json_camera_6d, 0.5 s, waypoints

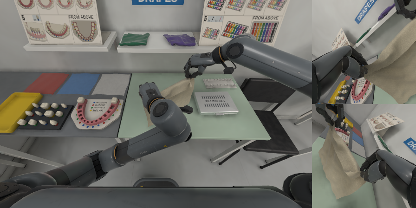R 171 -138 563, -11 47 88, -89 -43 12, 0, tips 17 43 121, 24 57 124, 6 55 123, -14 43 57. L -32 -26 490, -24 23 94, 29 94 -15, 0, tips 17 -42 121, 24 -58 124, 6 -57 123, -14 -43 57. Base. Head 0 52. Camera 1420, 0 -61 -79
{"right": {"position": [0.171, -0.138, 0.563], "rotation": [-0.437, 0.768, -0.468, -0.893, -0.433, 0.125], "gripper": 0.000, "thumb": [0.017, 0.043, 0.121], "index": [0.024, 0.057, 0.124], "middle": [0.006, 0.055, 0.123], "ring": [-0.014, 0.043, 0.057]}, "left": {"position": [-0.032, -0.026, 0.490], "rotation": [0.925, -0.239, 0.295, 0.292, 0.944, -0.153], "gripper": 0.000, "thumb": [0.017, -0.042, 0.121], "index": [0.024, -0.058, 0.124], "middle": [0.006, -0.057, 0.123], "ring": [-0.014, -0.043, 0.057]}, "base": [0.000, 0.000, 0.000], "head": [0.001, 0.909]}

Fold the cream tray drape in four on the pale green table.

{"right": {"position": [0.171, -0.148, 0.549], "rotation": [-0.437, 0.767, -0.470, -0.893, -0.432, 0.125], "gripper": 0.000, "thumb": [0.018, 0.053, 0.117], "index": [0.023, 0.050, 0.122], "middle": [0.006, 0.050, 0.121], "ring": [-0.013, 0.043, 0.057]}, "left": {"position": [-0.031, -0.036, 0.473], "rotation": [0.928, -0.224, 0.298, 0.272, 0.954, -0.129], "gripper": 0.000, "thumb": [0.019, -0.052, 0.117], "index": [0.024, -0.050, 0.122], "middle": [0.006, -0.052, 0.121], "ring": [-0.013, -0.042, 0.057]}, "base": [0.000, 0.000, 0.000], "head": [0.001, 0.909]}
